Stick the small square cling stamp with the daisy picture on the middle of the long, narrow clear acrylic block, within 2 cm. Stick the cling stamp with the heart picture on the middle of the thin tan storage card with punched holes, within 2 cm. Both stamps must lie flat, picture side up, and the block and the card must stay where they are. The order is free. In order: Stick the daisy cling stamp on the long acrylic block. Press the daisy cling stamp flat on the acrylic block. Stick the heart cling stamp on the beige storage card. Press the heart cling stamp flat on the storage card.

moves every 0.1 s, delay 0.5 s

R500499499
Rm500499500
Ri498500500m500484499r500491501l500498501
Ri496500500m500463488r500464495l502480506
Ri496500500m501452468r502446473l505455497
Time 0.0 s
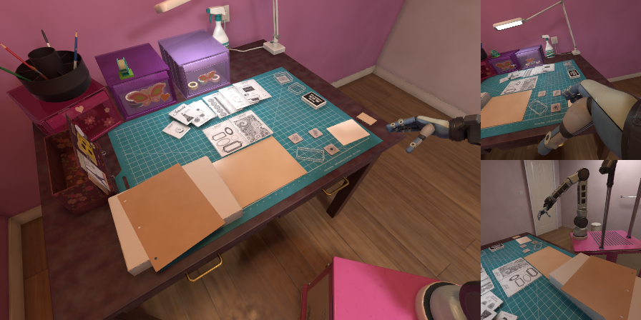C551 R617628374425565487488505599080t513490603i518589604m503590605r489590602l476588586e653542266

Ri497500500m502463463r502456456l506448474
Rm502483472r502478462l504466460
hold
Rm500499494r500500495l500500487
Rt500501500m500500496r500501496l500501495
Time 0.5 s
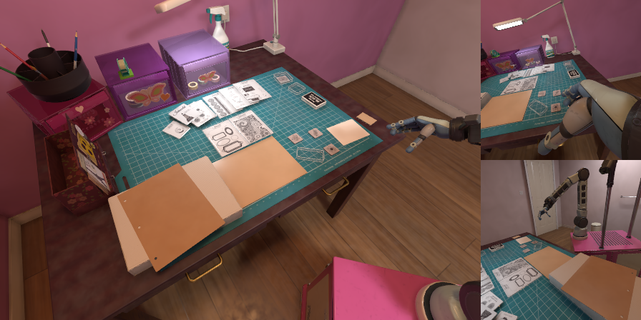C551 R617628374425565487488505599074t513490603i515589604m503563600r489567602l477576590e653542266

R497502505500499501500t500505501i500496501r500501496
R494505513501497502500t500518504i500482504m500500497
R489512522501494502500t500507500i500494501m500500499
R484519529502492503500t500507500i500494500
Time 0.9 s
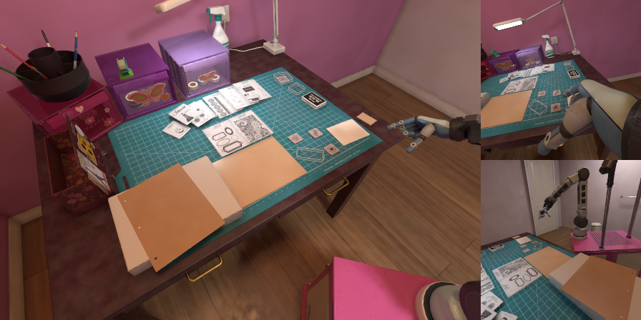C551 R617628374425565487488505599060t513489603i513589604m505536566r491533559l482533553e654542266

R482527534502490502500t500512501i500489501m500500499r500500498l501500499
R483532535503489501500t500497499i499502498m500500501r501500500l501500500
R483535537503488500500t500498495i499500493r500500501
R484533537504487498500t500495493i500504493r500500501
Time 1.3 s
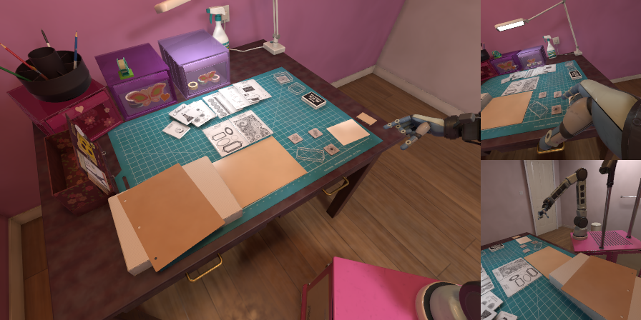C551 R615630378424564485484504599046t513499606i513579607m505536562r491534556l482533550e653542271

R484533535504487495500t500500493i500500493
R484531531503488494500t500504494i500498496
R487526524502491494500t501517498i502484497m500500498r500500498l500500499
R492519517502494495500t500501497i500500498m500501500r499500500l500499500
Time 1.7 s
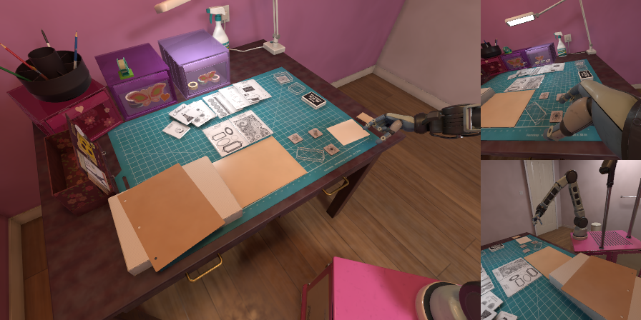C551 R608643393426563475469500595038t513504606i513574606m505536562r492534555l482533549e650546298

R496510509502497497500i500503499m500500501r500500501
R498504503m500500501r500500501l500500501
R500499500500500499500
R500499499t500499500
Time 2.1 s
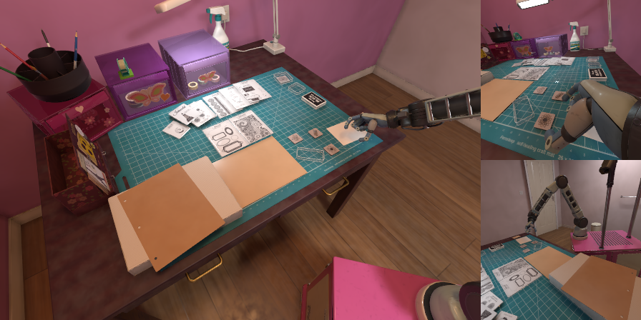C551 R601657408436569465451499587038t513505597i513574598m505536563r492534556l483533550e646556323

hold
hold
hold
hold
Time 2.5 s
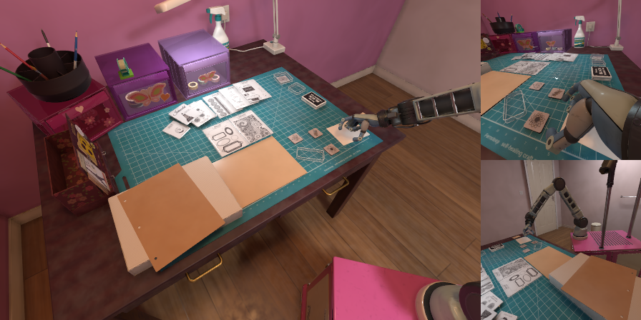C551 R600662411441572464447500585037t513505595i513573597m505537563r492534556l482533550e645560330

R500498499
R500497499
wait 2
R499500498
R494503494501500499500
R487506490502500497500
